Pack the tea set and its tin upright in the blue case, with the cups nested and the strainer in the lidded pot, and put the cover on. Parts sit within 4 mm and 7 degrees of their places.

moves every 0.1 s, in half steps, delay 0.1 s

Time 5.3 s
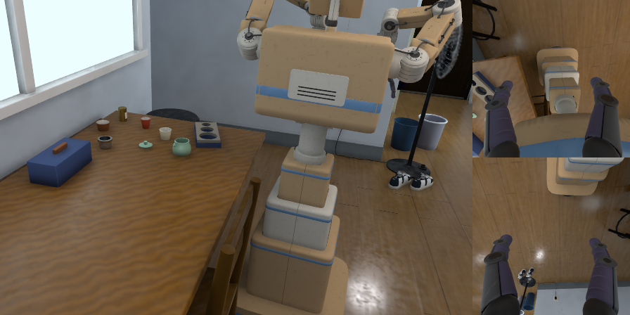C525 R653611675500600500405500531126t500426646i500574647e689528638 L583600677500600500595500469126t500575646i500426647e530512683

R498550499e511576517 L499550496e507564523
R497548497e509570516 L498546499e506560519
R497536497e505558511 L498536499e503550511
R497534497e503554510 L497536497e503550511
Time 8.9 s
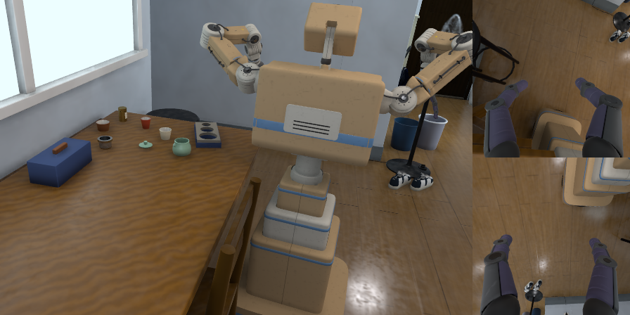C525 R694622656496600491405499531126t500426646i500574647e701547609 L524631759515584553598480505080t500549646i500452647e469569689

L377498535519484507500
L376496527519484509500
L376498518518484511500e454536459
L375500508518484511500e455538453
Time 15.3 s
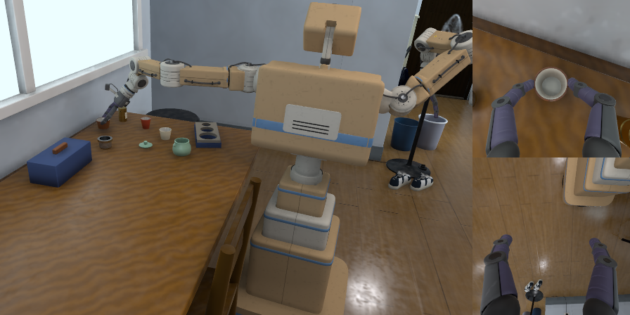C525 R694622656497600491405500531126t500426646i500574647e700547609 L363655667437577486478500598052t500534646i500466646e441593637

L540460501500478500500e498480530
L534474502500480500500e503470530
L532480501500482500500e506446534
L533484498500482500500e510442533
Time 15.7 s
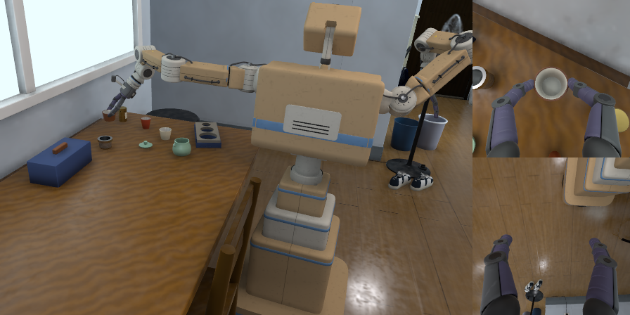C525 R694622656497600491405500531126t500426646i500574647e700547609 L371648668440577477464499593052t500534646i500466646e442585642

L543484498500478500500e513444538
L551484497500474500500e519442542
L560484497499472498500e523444549
L570484496499468498500e529444554
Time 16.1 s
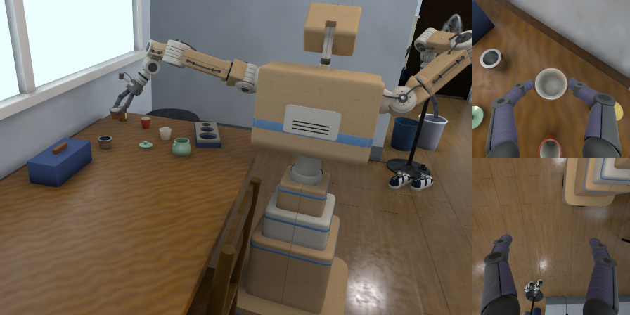C525 R694622656497600491405500531126t500426646i500574647e700547609 L381645668444577468449499586052t500534646i500466646e445573650

L578484495500464500500e533448555
L586486495500462500500e535454554
L590488494499462498500e536460550
L590488494499464498500e537466545
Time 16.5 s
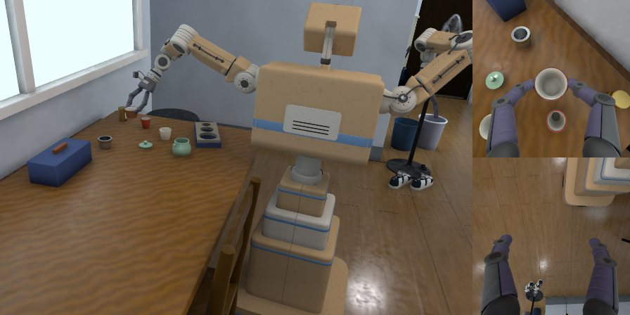C525 R695622656497600491405500531126t500426646i500574647e700547609 L398643667455577454428499570052t500534646i500466646e453562661

L593486495499464498500e537468541
L595486497501462498500e539468539
L598486498502462499500e542466535
L599488497500462500500e543470533
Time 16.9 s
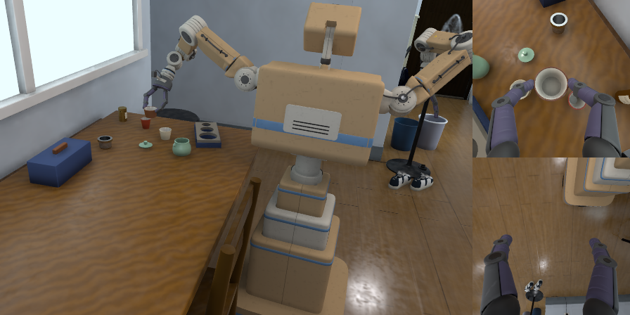C525 R695622656497600491405500531126t500426646i500574647e700547609 L419641667469577444412500548052t500534646i500466646e461555669

L599488497499462498500e544472529
L600490499501462498500e542470523
L601492501501462498500e538472516
L601494501501462498500e521484506
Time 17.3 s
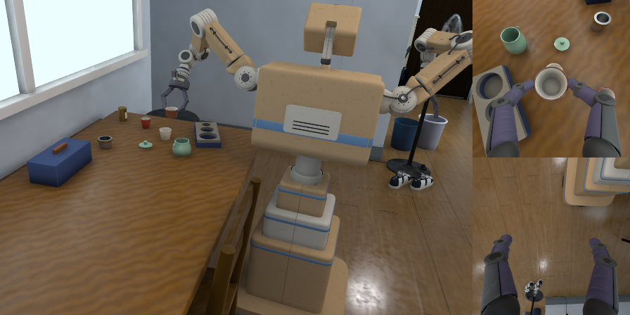C525 R695622656497600491405500531126t500426646i500574647e700547609 L442639667486576437402500521052t500534646i500466646e470548673

L599498502501462498500e502494493
L591502504502464499500
L581508505502468499500e487506491
L566518505501474498500e489508497
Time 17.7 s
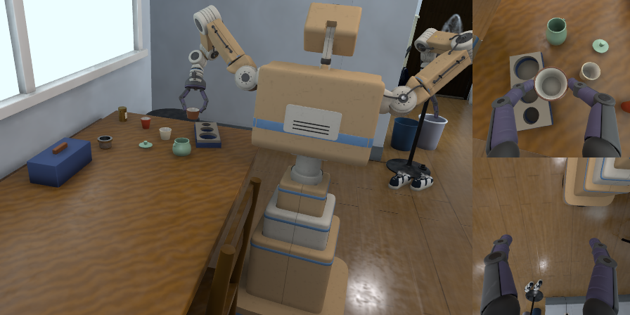C525 R695622656497599491405500531126t500426646i500574647e700547609 L463640668503576435400499495052t500534646i500466646e469548672

L551526503501480498500e484516501
L534530502502486499500e480524502
L520532503504492499500e480526504
L508528500
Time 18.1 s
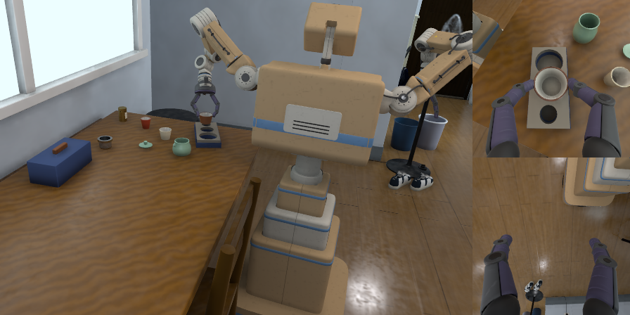C525 R695622656497599491405500531126t500426646i500574647e700547609 L473646669511576436402499482052t500534646i500466646e465553672

L502522499501498498500
L499512498
hold
hold
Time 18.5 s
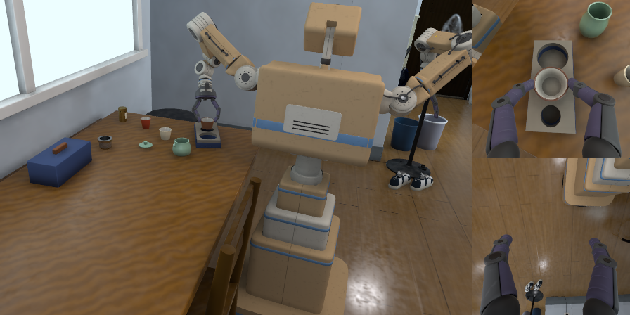C525 R695622656497600491405500531126t500426646i500574647e700547609 L474650669513576437402501481052t500534646i500466646e464555673

hold
hold
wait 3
L501502498499500502500
L501508498
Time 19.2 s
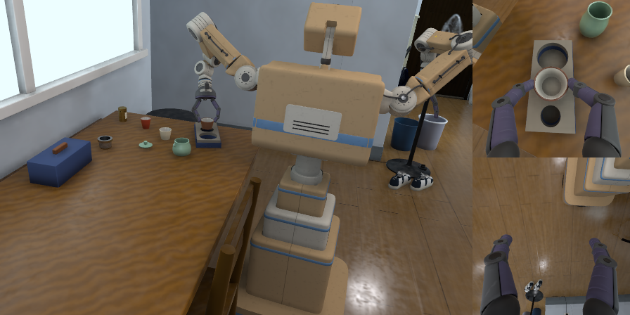C525 R695622656497600491405500531126t500426646i500574647e700547609 L474650669513577437402501481052t500534646i500466646e464555674

L501514498498500501500
L499518498
L500520500
L499520498
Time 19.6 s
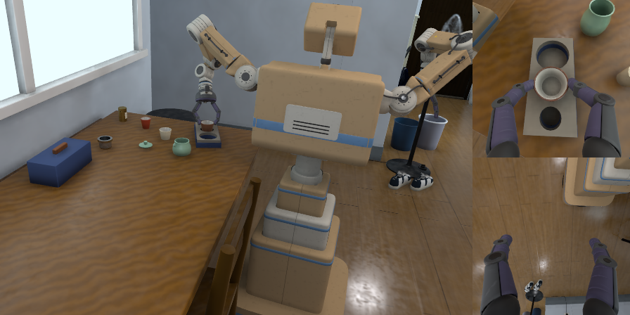C525 R695622656497600491405500531126t500426646i500574647e700547609 L474654669512576436402500481052t500534646i500466646e463559676

L501518498
L501514498
hold
hold
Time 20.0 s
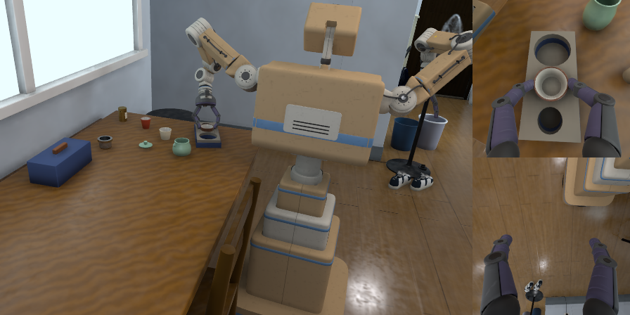C525 R695622656497600491405500531126t500426646i500574647e700547609 L474658669512576436402500481052t500534646i500466646e463561677

hold
L499498498t500491498i500513498
Lt500497500i500504500
Lt500501500i500499500
Lt500503500i500497500
Lt500505500i500495500
Lt500507500i500492500
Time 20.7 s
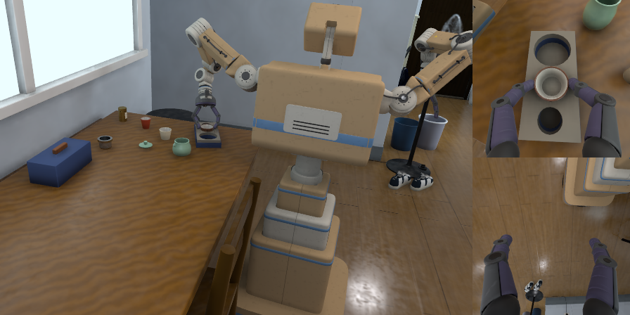C525 R695622656497599491405500531126t500426646i500574647e700547609 L474658669512576436402500481056t500537646i500465646e463561677

Lt500506500i500491501
Lt500503500i500492501
L499494498t500503500i500490500
L499476496t500502500i500491500
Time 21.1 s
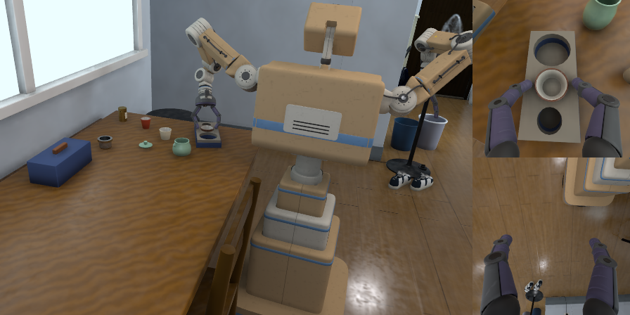C525 R695622656497600491405500531126t500426646i500574647e700547609 L474658669513576436402500481069t500543646i500458647e463561677

L494458495i500496500
L478454490i500502500
L462462484
L440470480i500503500
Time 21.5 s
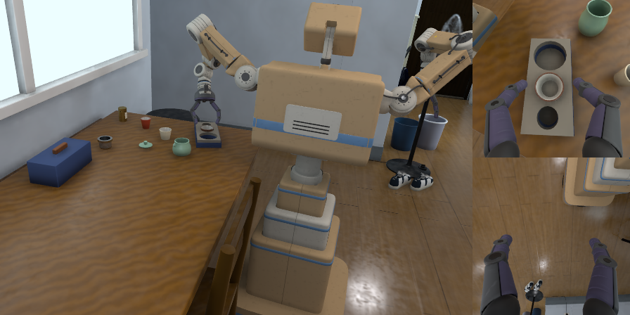C525 R695622656497599491405500531126t500426646i500574647e700547609 L471650668512576436402500481076t500545646i500453647e464554672

L424476475500500500500
L414482471
L410486471
L410488471501500502500
